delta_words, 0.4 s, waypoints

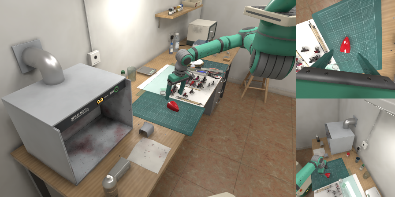R 170 666 1028, -10 99 14, -82 0 -57, 100. Camera 770, 1 56 83, 100 -1 0

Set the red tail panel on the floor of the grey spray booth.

R left 8 down 35 away 13 tipaway 9 tipleft 6 close 16
